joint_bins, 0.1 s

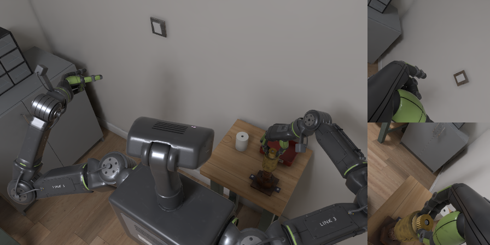R joints 102 43 -99 93 127 -64 -54, 462 -110 227, 1 0 -100, -11 99 0, 22, tips 15 28 124, 24 65 125, 6 66 125, -10 43 56, -22 42 51. L joints 114 130 -46 135 -89 80 -58, 230 486 507, 96 -23 -18, -18 -95 27, 72, tips 15 12 123, 15 -105 124, 6 -43 74, -10 -40 66, -21 -39 60. Torso joints 443. Base. Camera -241 -273 1146, 52 42 -74, 57 -82 -7

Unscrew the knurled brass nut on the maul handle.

125 115 130 109 134 101 90 18 128 128 128 128 128 128 128 128 128 128 128 128 128 128 128 128 128 128 128 128 128 128 191 128 128 128 128 128 128 128 128 128 128 128 128 128 128 128 128 128 128 128
